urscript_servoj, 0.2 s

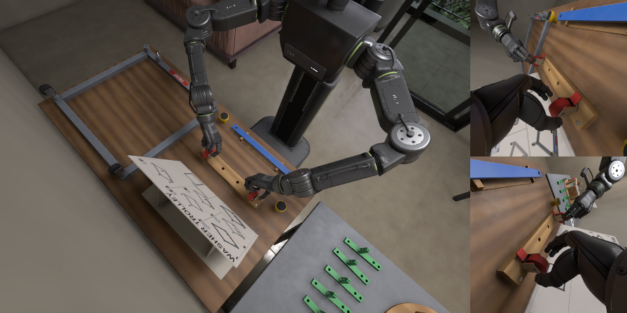R joints 81 33 -98 87 90 -33 -48, 590 -42 883, 42 0 -91, 0 100 0, 43, tips 13 12 104, 20 67 105, 5 67 105, -8 33 55, -18 33 50. L joints 93 49 -117 86 131 -31 -90, 592 198 883, 42 0 -91, 1 100 0, 43, tips 13 -12 104, 20 -67 105, 5 -67 105, -8 -34 55, -18 -33 51. Torso joints 707. Base. Camera 876 282 1671, -38 -26 -89, -69 72 8
servoj([1.4151, 0.5793, -1.7110, 1.5164, 1.5728, -0.5834, -0.8344]) # right
rq_move(120) # right
set_thumb([0.013, 0.012, 0.104]) # right
set_index([0.020, 0.067, 0.105]) # right
set_middle([0.005, 0.067, 0.105]) # right
set_ring([-0.008, 0.033, 0.055]) # right
set_little([-0.018, 0.033, 0.050]) # right
servoj([1.6294, 0.8575, -2.0369, 1.4952, 2.2822, -0.5325, -1.5691]) # left
rq_move(120) # left
set_thumb([0.013, -0.012, 0.104]) # left
set_index([0.020, -0.067, 0.105]) # left
set_middle([0.005, -0.067, 0.105]) # left
set_ring([-0.008, -0.034, 0.055]) # left
set_little([-0.018, -0.033, 0.051]) # left
set_torso([0.707])
set_base([0.000, 0.000, 0.0000])

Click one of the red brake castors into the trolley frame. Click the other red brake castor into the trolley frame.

servoj([1.3755, 0.5601, -1.7335, 1.4783, 1.5678, -0.5375, -0.8611]) # right
rq_move(124) # right
set_thumb([0.013, 0.013, 0.104]) # right
set_index([0.020, 0.066, 0.105]) # right
set_middle([0.005, 0.066, 0.105]) # right
set_little([-0.017, 0.033, 0.050]) # right
servoj([1.5550, 0.8435, -2.0111, 1.4591, 2.2863, -0.5071, -1.6152]) # left
rq_move(123) # left
set_thumb([0.013, -0.013, 0.104]) # left
set_index([0.020, -0.065, 0.105]) # left
set_middle([0.005, -0.066, 0.105]) # left
set_base([0.000, 0.000, 0.0001])
